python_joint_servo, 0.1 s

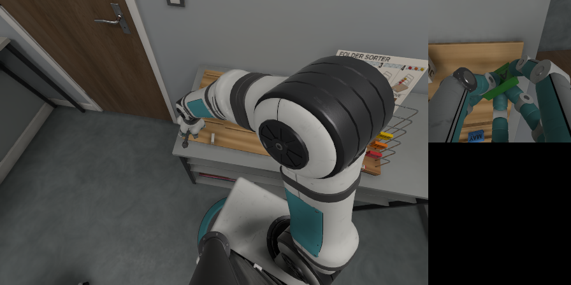R joints -67 26 114 -6 26 17, 283 497 82, 14 21 -97, 56 79 25, 10, tips 0 -13 146, 29 -9 150, 7 11 149, -7 11 149, -27 -8 150. Torso joints 641. Base. Camera -6 219 765, 37 21 -90, 49 -87 0
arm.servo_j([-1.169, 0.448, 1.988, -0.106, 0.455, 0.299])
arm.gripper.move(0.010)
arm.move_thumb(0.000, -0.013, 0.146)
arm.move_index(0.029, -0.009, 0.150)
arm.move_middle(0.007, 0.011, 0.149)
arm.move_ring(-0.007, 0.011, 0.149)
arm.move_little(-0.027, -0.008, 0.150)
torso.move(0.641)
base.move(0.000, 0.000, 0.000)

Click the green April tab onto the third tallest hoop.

arm.servo_j([-1.156, 0.432, 2.007, -0.118, 0.459, 0.304])
arm.gripper.move(0.000)
arm.move_thumb(0.000, 0.000, 0.138)
arm.move_index(0.016, -0.005, 0.146)
arm.move_middle(0.004, 0.001, 0.144)
arm.move_ring(-0.002, 0.000, 0.143)
arm.move_little(-0.015, -0.005, 0.146)
